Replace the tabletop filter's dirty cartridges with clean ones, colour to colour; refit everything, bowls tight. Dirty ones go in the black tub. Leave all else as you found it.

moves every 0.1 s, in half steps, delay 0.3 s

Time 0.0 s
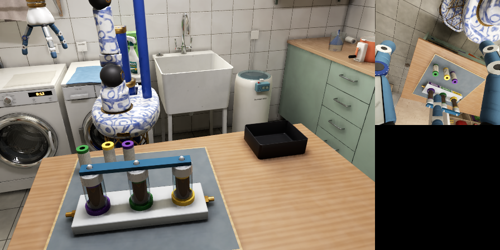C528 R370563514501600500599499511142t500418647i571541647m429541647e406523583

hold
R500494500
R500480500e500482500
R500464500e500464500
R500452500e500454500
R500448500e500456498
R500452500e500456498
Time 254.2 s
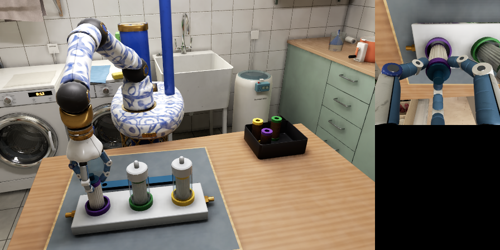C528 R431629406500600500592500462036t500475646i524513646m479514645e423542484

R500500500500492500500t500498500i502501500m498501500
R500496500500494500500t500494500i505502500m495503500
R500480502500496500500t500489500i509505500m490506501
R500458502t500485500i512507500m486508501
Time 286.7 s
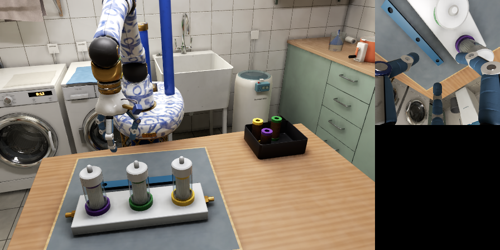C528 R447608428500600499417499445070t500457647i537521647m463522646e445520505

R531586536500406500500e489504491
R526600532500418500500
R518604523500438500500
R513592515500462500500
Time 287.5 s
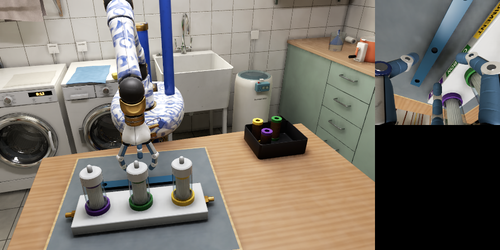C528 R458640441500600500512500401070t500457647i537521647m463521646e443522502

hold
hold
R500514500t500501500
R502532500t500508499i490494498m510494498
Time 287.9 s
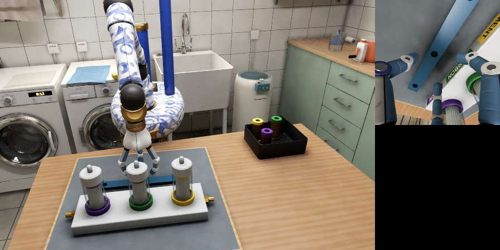C528 R458643441500600500513500401070t500457647i537521647m463521646e443524499

R502550498t500502500i498499500m502499500
R500558498t500506499i493496499m507496499
R500552498t500499501i502501501m498501501
R500538500
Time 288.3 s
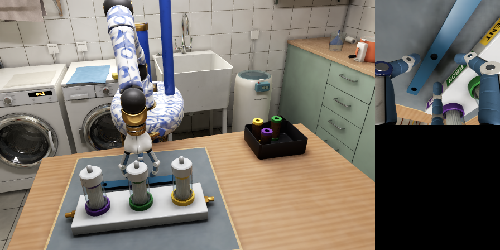C528 R458647441500600500513500401061t500461646i533519646m467519646e444526497

R500524500
R500516500
hold
hold
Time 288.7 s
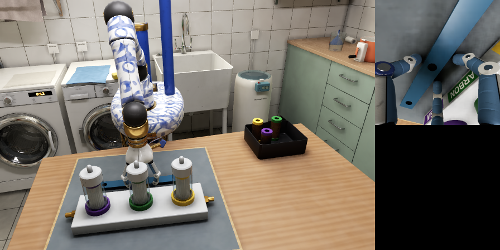C528 R458657441500600500513500401061t500461647i533519647m467519646e445531491

R500502500t500503499i498499500m502499500
R500498500t500509499i493496500m507496500
Rt500512500i490495500m510494500
Rt500505500i496498500m504498500
Rt500502499i496498499m504498499
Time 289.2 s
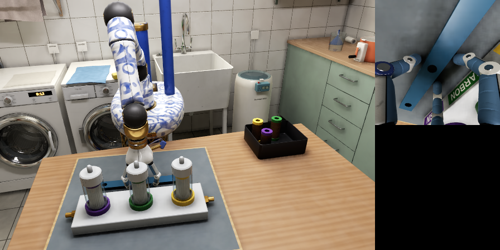C528 R458658441500600500513500401062t500461647i533519646m466519646e445532490

Rt500506497i492495496m508495496
Rt500509496i489493495m511493495
Rt500509497i492493497m508493497
Rt500512497i494492498m507492498
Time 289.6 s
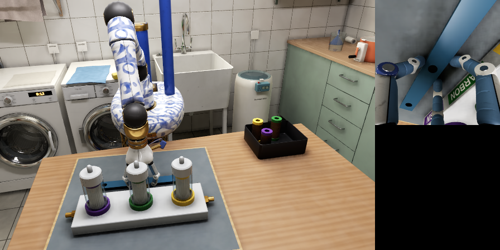C528 R458658441500600500513500401046t500468646i526516646m474516646e445531491

R500494500t500511497i493493497m507493497
R500476500
R500452500
R500424500
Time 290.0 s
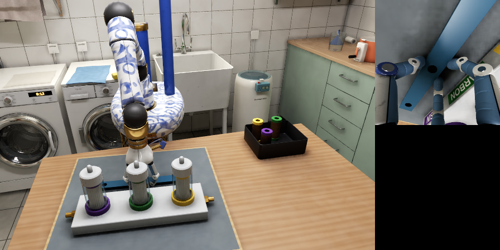C528 R458658441500600500513500401039t500469646i521514645m479514645e445531491

R500400496
R501382488
R501372482
R502368478
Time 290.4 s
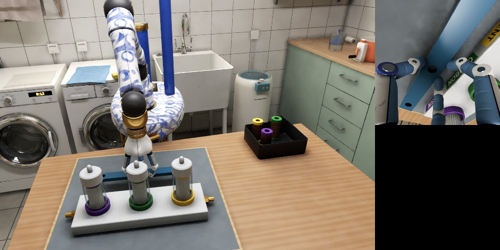C528 R458646441500600500513500401037t500469646i519514644m480514644e444527496

R504370474
R505384460
R506408440
R508450420
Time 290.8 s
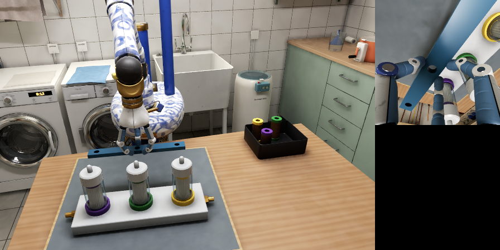C528 R458619437500600500513500401037t500469646i519514644m481514644e443519507

R511486411
R511510409
R510518417
R506528442
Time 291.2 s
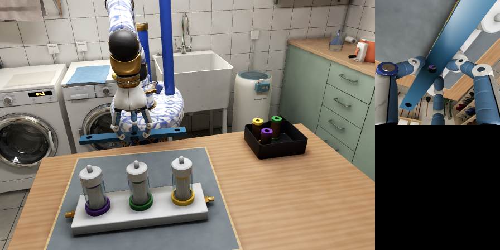C528 R460603423500600500513500401037t500469646i519514644m481514644e444521503

R504532472
R501522492
hold
hold
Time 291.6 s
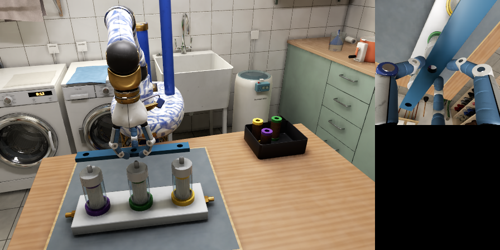C528 R462608408500600501513501401037t500469646i519514644m481514644e446534488

hold
R500502500
R502506498
R502510498
R502510498
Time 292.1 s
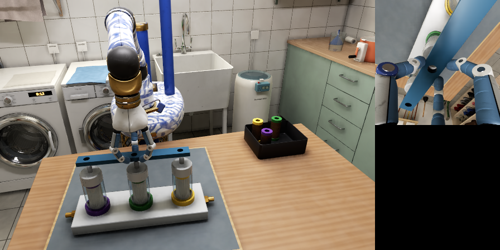C528 R462609408500600500513500401037t500469646i519514644m481514644e446535487

R500510500500498500500
R500512502
R500512500
R500510500
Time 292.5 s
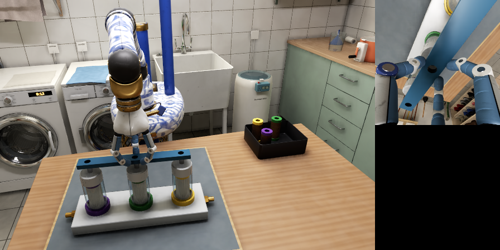C528 R462612408500600500513500401037t500469646i519514644m481514644e446536487

R500510500
R500510500
R500512500
R500512500
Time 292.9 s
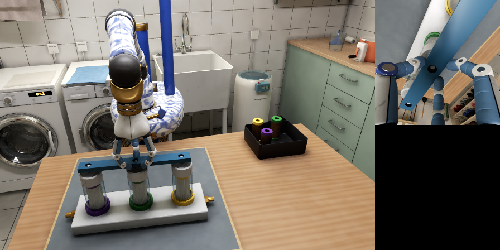C528 R462614408500600500514500401037t500469646i519514644m481514644e446536486

R500510500
R500508500
hold
R500500500
